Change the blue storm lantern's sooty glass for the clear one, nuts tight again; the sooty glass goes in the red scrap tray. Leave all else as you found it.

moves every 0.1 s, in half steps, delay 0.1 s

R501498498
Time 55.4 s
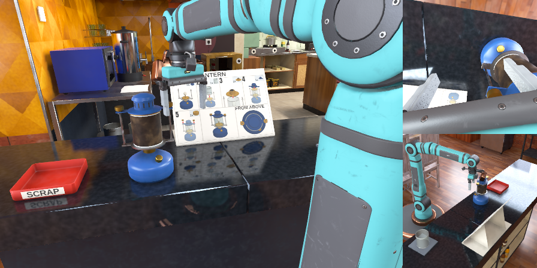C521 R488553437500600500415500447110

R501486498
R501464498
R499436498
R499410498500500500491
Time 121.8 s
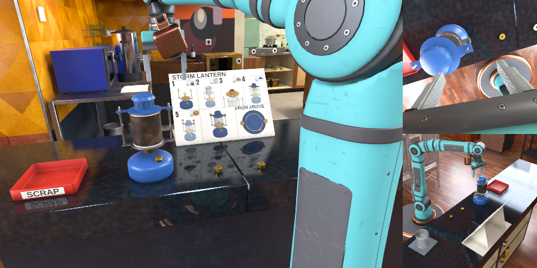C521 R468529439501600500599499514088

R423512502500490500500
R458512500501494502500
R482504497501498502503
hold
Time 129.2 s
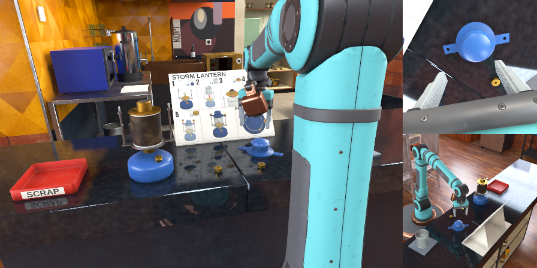C521 R543575470500600500591500459082

R389412458500478500500
R387418456501478502500
R385420457501476502500
R382424456501476502495
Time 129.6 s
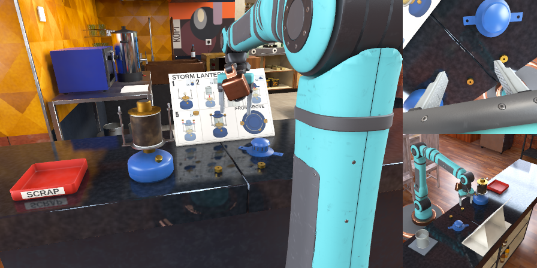C521 R524561463500600500596500471079

R380428454498474501500
R378430455498474501497
R376432455500474500500
R376434454501474502497
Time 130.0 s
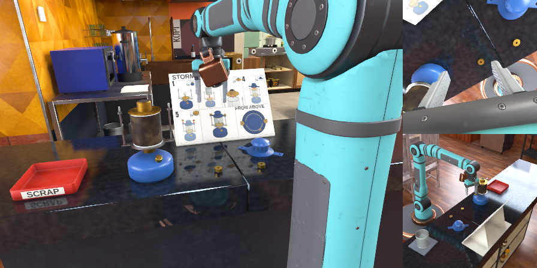C521 R504549456501600500599499485071

R376436454501474502500
R376440454499474502497
R374444454499472502500
R371448453501472502500
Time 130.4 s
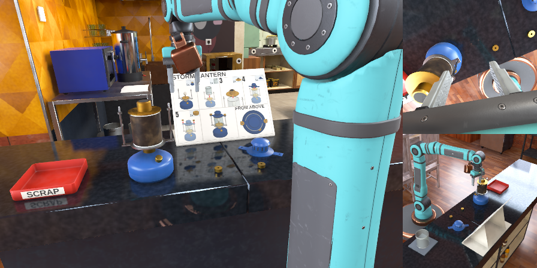C521 R483539449500600500600500501065

R373456452501474502500
R380468454500476500497
R406490465498480501500
R435510478498486501500
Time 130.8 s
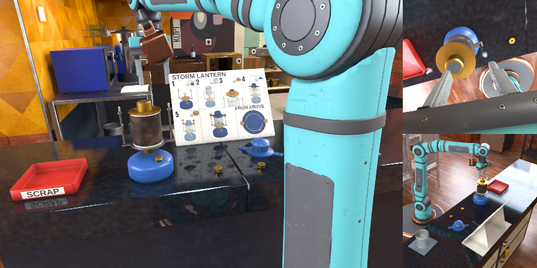C521 R461533441501600500599499516062

R467514487
hold
hold
R500498500501500502500
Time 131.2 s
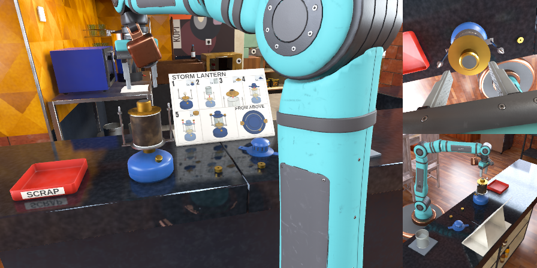C521 R458535440500600500598500518062

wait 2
R501518498
R501538498
R501560498
R501568498
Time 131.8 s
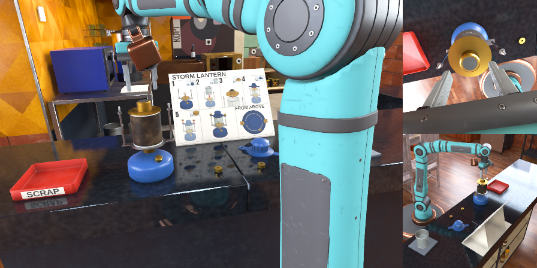C521 R458539440500600500598500518062

R501562498
R501548498
R501526498
hold
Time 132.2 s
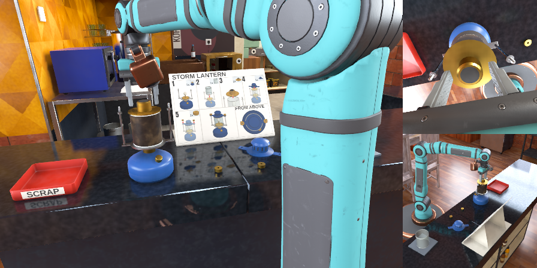C521 R458549440500600500598500518062

hold
R500498500500500500460
R500498500500500500460
R500498500500500500460
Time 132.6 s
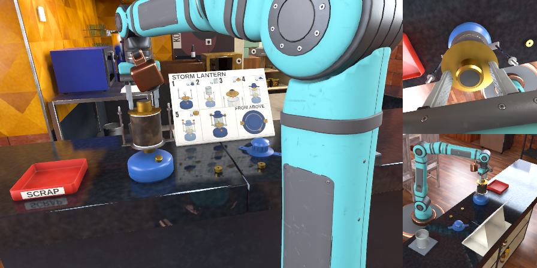C521 R458550440500600500598500518050

R501498498500500500460
hold
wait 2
R502482499
R502466501500508500500
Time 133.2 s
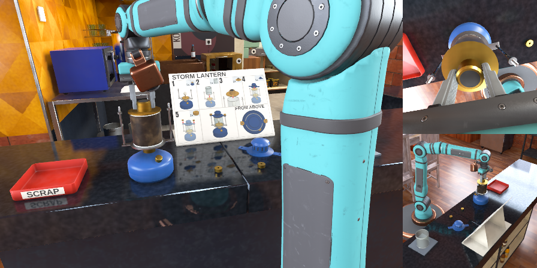C521 R458550440500600500598500518041

R507440510500536500500
R515426523500570500500
R529426541500598500500
R546440557500614500500
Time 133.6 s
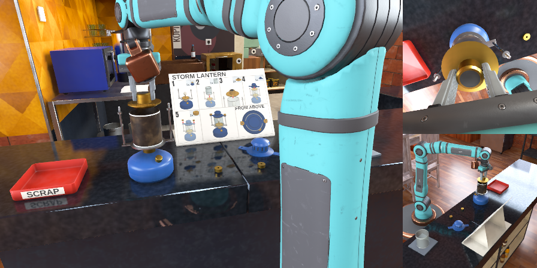C521 R459541442500600500600500494041

R561462565500618500500
R572482566502620499500
R578500560502620499500
R582516553502620499500
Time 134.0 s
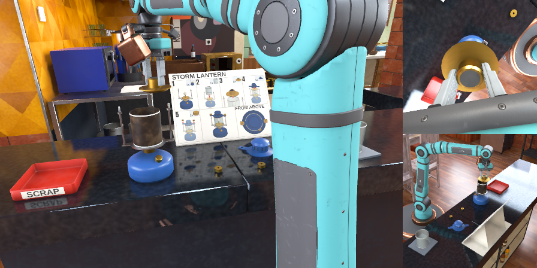C521 R469535453500600499573500432041

R583536542500620500500
R581550532500620500500
R576564523502620499500
R572574516501618498500
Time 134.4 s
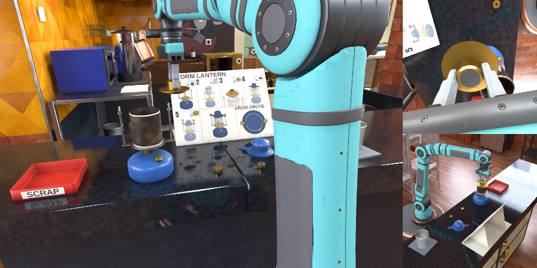C521 R483541460499600499511499401041

R563584508501612498500
R557594504500600500500
R548606500500572500500
R543618498500540500500
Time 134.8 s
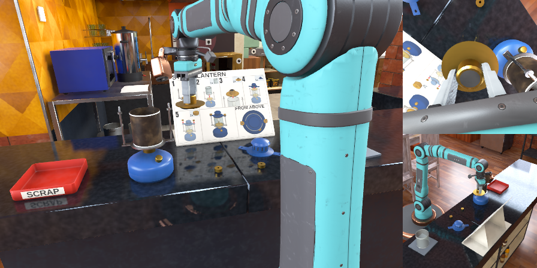C521 R494559463500600500445499416041

R534626496502516499500
R528630496502506499500
R519630494
R513626496500502500500
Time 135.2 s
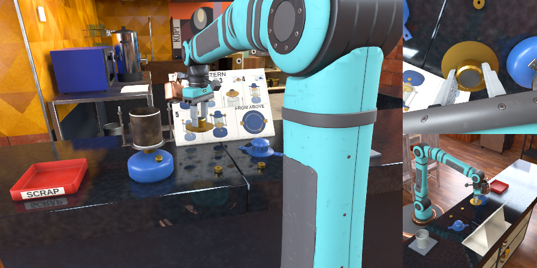C521 R500581462500600500439500421041

R507610496
R503586497
R501560498
R501540498
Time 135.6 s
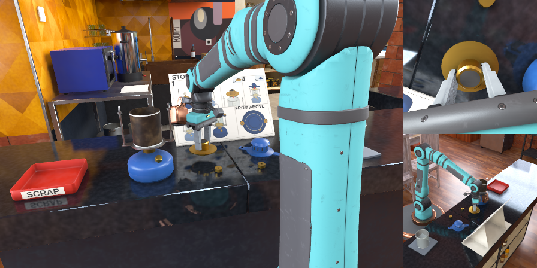C521 R500597462500600500439500421041

R499522498
R499508498
hold
hold
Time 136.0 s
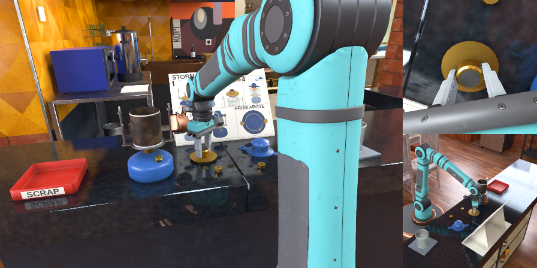C521 R500601462500600500439500421041

R499498498500500500521
hold
hold
hold
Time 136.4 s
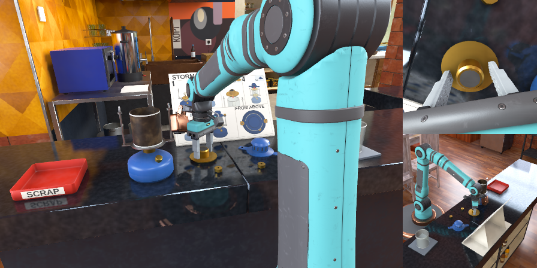C521 R500601462500600500439500421062

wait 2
R501480498
R499456498500500500505
R498422499500504500500
R494398502500508500511
R485380505500512500500
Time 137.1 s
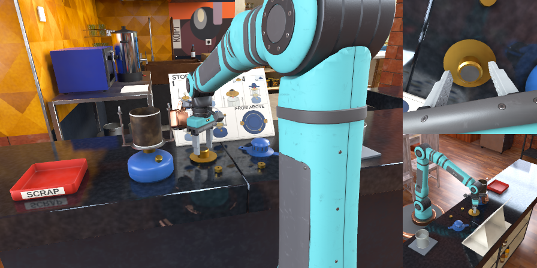C521 R500593462500600500438500422062

R475374507500512500517
R461374509500512500500
R453376510500510500506
R442380507500510500500
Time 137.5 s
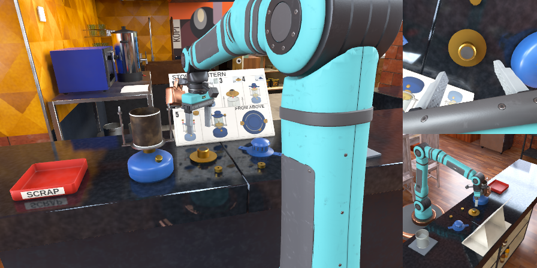C521 R496572464500600500432500426085

R435384505500508500506
R424390498500506500500
R418396491500504500506
R410406477
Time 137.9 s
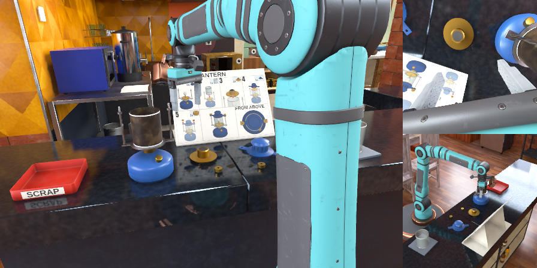C521 R485553465500600500429500429097

R405418461500500500506
R405440439
R410460420500498500505
R424486406
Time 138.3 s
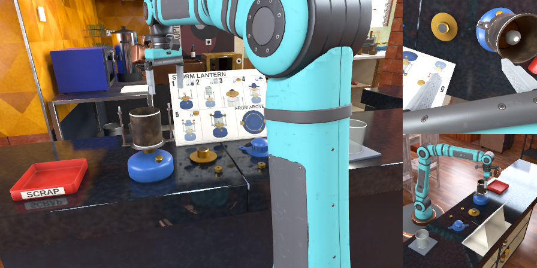C521 R469541458501600500429500430108

R440502403501498502500
R460514416
R477516438
R491512463
